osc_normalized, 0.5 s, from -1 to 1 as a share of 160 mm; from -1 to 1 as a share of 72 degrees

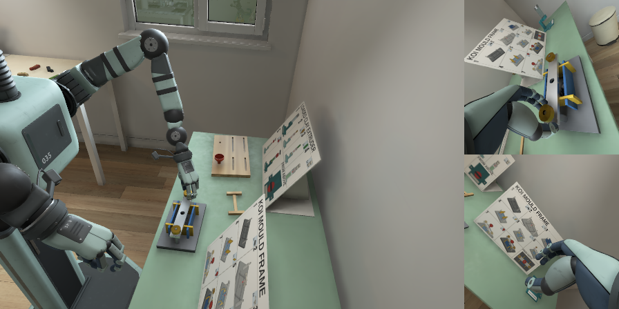R 404 -299 329, 1 0 -100, 100 -1 1, 34, tips 12 16 104, 20 63 105, 5 63 105, -8 34 55. L 449 132 85, -1 0 -100, -62 78 1, 35, tips 13 -16 104, 20 -63 105, 5 -63 106, -8 -34 56. Base. Camera 637 -561 792, -5 80 -60, 99 10 6

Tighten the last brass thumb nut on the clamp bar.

[0.000, -0.002, -0.001, 0.000, 0.000, 0.000, 0.14, 0.000, 0.000, 0.000, 0.000, 0.000, 0.000, 0.000, 0.000, 0.000, 0.000, 0.000, 0.000, 0.005, 0.001, -0.004, 0.001, -0.002, 0.611, 0.14, 0.000, 0.000, 0.000, 0.000, 0.000, 0.000, 0.000, 0.000, 0.000, 0.000, 0.000, 0.000, 0.000, 0.000, 0.000]
